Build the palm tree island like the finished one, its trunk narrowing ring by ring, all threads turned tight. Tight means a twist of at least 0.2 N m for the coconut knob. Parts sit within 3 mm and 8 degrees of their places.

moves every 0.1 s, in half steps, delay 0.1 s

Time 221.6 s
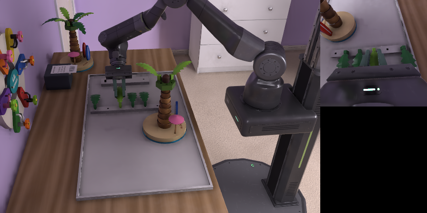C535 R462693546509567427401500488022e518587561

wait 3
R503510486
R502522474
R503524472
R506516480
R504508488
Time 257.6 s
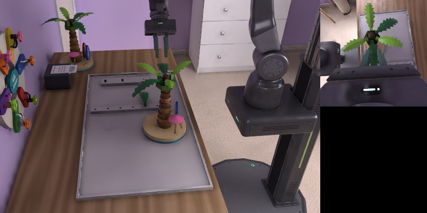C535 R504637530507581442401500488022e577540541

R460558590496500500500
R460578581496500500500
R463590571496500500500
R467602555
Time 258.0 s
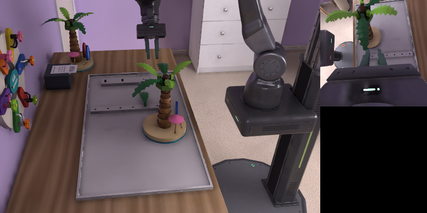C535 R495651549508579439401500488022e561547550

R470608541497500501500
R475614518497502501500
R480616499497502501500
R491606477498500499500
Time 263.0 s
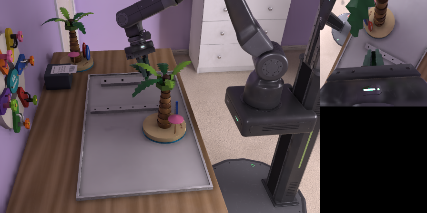C535 R491666547528590468426499432011e544556544

R510444494514426521500
R511444492509426521500
R513444489508426520500
R513446484504426518500
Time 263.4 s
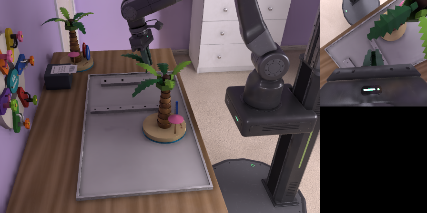C535 R493654545525597493473500404011e555549537

R514448482501424516500
R513450480498424512500
R517452477498424508500
R517454475497422505500
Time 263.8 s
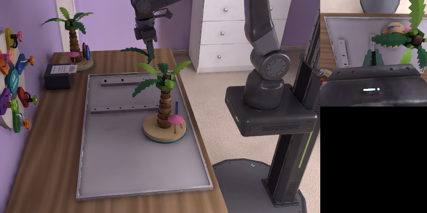C535 R496643541515599504528500404011e568543533

R521456473498422504500
R522456471500424500500
R524458467504424497500
R525464466506422497500
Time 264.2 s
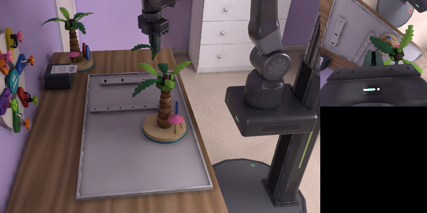C535 R500634535509599511576500435011e578540532

R526466464507422495500
R527470462512424495500
R525474461515424497500
R527482458516424499500
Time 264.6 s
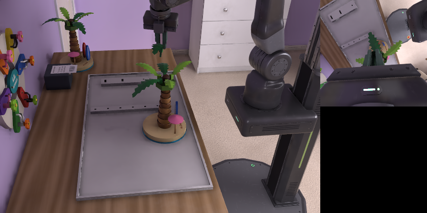C535 R505627527503598522599500486011e587538530

R528488456517426502500
R529500454520426506500
R525512452520426508500
R521528455519426512500
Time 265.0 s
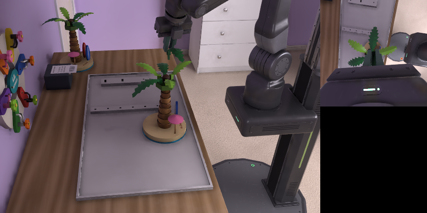C535 R510626517485593533591500541011e596536531

R516544461518426514500
R510556472516428517500
R504562479513434518500
R500552487508450515500
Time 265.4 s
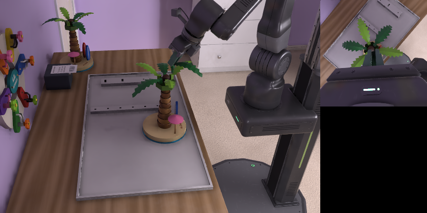C535 R513635510458586530557500582011e602536533

R499538493504468509500
R499520497500484504500
R500506500499494502500
R499500502
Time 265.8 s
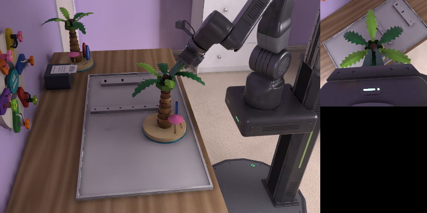C535 R513642508447582522539500592011e602536533

hold
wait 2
R499500502
R498500504
hold
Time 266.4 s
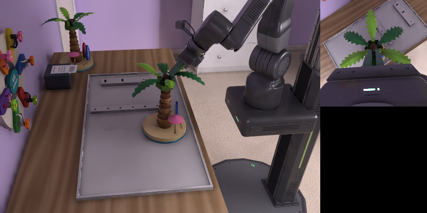C535 R513642508447582522539500592011e602536533

hold
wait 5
R504500497
R504502497
R503506499
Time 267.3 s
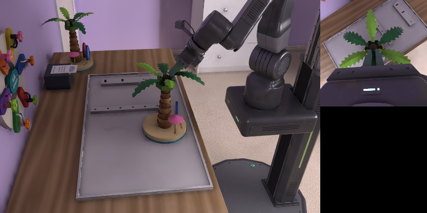C535 R513642508447582522539500592011e602536533

R500510500
R500510500
R500500500
hold
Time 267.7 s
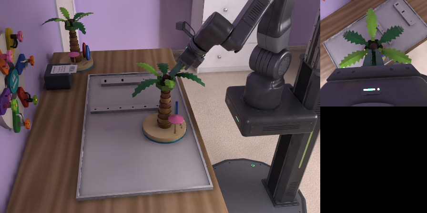C535 R513643508447582523539500592011e602536532

hold
hold
hold
hold
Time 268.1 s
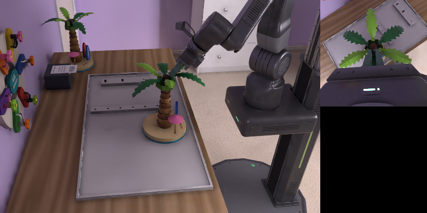C535 R513643508447582522539500592011e602536533

hold
R499496502
hold
R499500502
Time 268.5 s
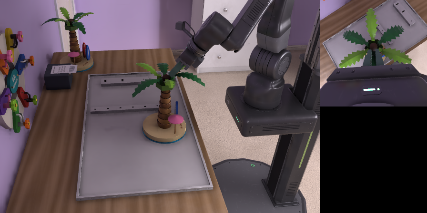C535 R513643508447582522539500592011e602536533

R500506500
R500510500
R502512501
R502512501
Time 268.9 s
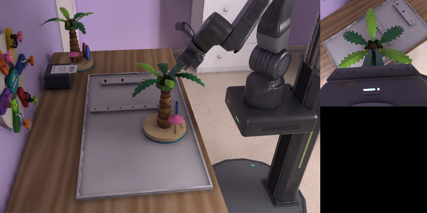C535 R513644508447582522539500592011e601536532

R502512501
R502512501
R502510501
hold
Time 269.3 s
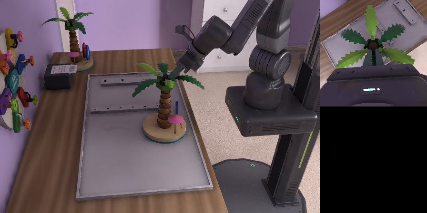C535 R513646508447582522539500592011e599536531

hold
R500500500500500500510
R500500500500500500505
hold
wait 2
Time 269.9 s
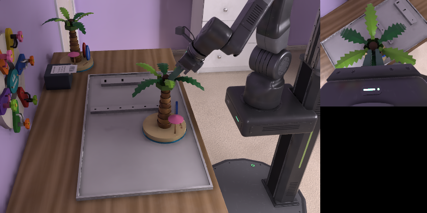C535 R513647508447582522539500592011e599536530

hold
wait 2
R513482496
R525462491500500500540
R536446487500500500540
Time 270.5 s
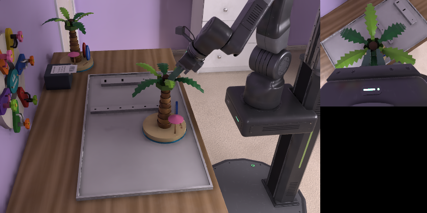C535 R514646508447582522539500592016e600536531

R540440485500500500540
R543434482498500499538
R542434484
R533450488501502498500
